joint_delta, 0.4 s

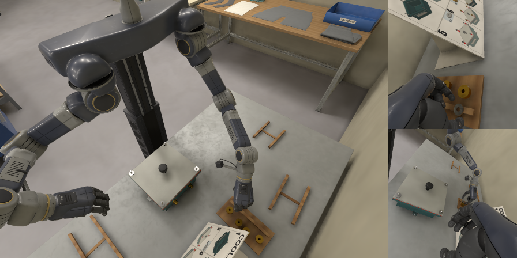R joints 107 71 -69 95 110 -109 -80, 267 -436 322, 0 -1 -100, 26 97 -1, 40, tips 15 19 124, 21 74 126, 4 74 125, -13 75 122, -28 76 109. L joints 6 36 -50 57 43 -48 -28, 540 -34 39, 0 0 -100, -57 82 0, 20, tips 15 -22 124, 15 -71 125, 6 -44 74, -10 -40 66, -22 -39 59. Torso joints 751. Base. Camera 654 -360 916, -47 45 -76, 73 68 -5

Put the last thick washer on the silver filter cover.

R500500500500500500500501t500500500i500499500m500500500r500500500l500500500 L490500503474510521485500t500500500i500500500m500500500r500500500l500500500 B500500500
